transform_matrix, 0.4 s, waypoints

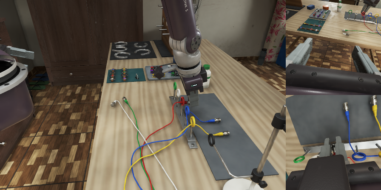R 544 -317 73, 31 -8 -95, -75 -63 -19, 13. L 302 211 175, 73 -60 -32, -66 -74 -11, 94. Camera 1 -507 423, 70 51 -51, 58 -81 -1
right matrix: 0.583 -0.752 0.307 0.544 -0.771 -0.631 -0.082 -0.317 0.255 -0.189 -0.948 0.073; gripper: 0.013
left matrix: 0.169 -0.659 0.733 0.302 -0.290 -0.744 -0.602 0.211 0.942 -0.111 -0.317 0.175; gripper: 0.094

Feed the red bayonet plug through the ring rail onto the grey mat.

right matrix: 0.560 -0.753 0.346 0.587 -0.770 -0.627 -0.119 -0.366 0.307 -0.200 -0.931 0.050; gripper: 0.000
left matrix: 0.168 -0.659 0.733 0.302 -0.291 -0.744 -0.602 0.210 0.942 -0.112 -0.316 0.175
